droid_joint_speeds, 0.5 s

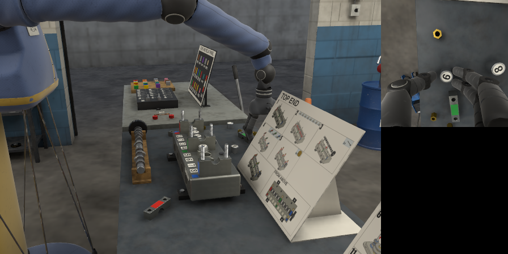R joints 92 12 -120 57 -65 17 -44, 976 -103 32, 0 0 -100, -100 -5 0, 34, tips 0 -29 176, 15 28 178, -15 28 178. Torso joints 744. Base. Camera 561 -1335 513, 10 94 -31, 99 -11 -2

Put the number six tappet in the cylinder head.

[0.00, 0.00, 0.00, 0.00, 0.00, 0.00, 0.00, 0.85, 0.000, 0.008, 0.000, 0.000, -0.007, 0.000, 0.000, -0.013, 0.000, 0.000, 0.000, 0.000, 0.000]
